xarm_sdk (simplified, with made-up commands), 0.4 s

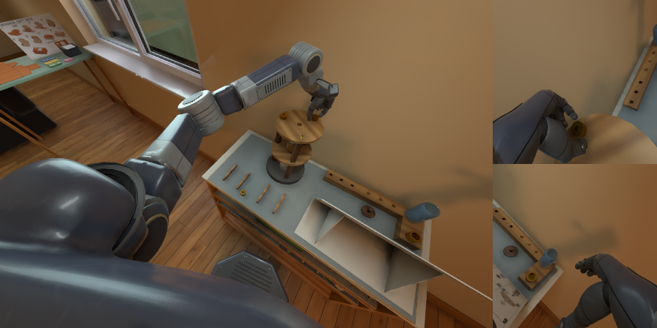R 392 -572 300, 0 0 -100, 100 0 0, 96, tips 15 -12 123, 21 106 124, 4 106 125, -13 107 122, -28 104 102. L 662 -17 322, 0 0 -100, -74 68 0, 22, tips 15 -21 124, 15 -72 126, 6 -43 74, -10 -41 66, -21 -39 60. Base. Head 23 55. Camera 100 26 723, 53 23 -82, 39 -92 0
right.set_servo_cartesian([392.1, -572.4, 300.5, -179.9, -0.1, 90.0])
right.set_gripper_position(850)
right.move_thumb(15.0, -12.0, 123.1)
right.move_index(21.1, 105.7, 124.2)
right.move_middle(4.0, 106.3, 125.3)
right.move_ring(-12.5, 106.7, 121.6)
right.move_little(-28.1, 104.4, 102.2)
left.set_servo_cartesian([662.1, -16.8, 321.9, 179.9, 0.0, -132.6])
left.set_gripper_position(194)
left.move_thumb(14.8, -20.9, 124.0)
left.move_index(15.2, -72.3, 125.5)
left.move_middle(6.3, -43.3, 73.9)
left.move_ring(-9.6, -40.5, 66.1)
left.move_little(-21.1, -39.1, 59.5)
base.move(0.0, 0.0, 0.0)
head.move(23.1, 54.9)

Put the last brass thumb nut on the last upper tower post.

right.set_servo_cartesian([392.1, -572.7, 300.3, -179.8, -0.1, 90.0])
left.set_servo_cartesian([634.3, 2.4, 358.9, 179.9, 0.0, -132.6])
left.set_gripper_position(196)
left.move_thumb(14.9, -20.7, 124.0)
left.move_index(15.3, -71.8, 125.5)
left.move_middle(6.2, -43.5, 73.4)
left.move_little(-21.1, -38.7, 59.7)
base.move(-0.1, -0.1, 0.0)
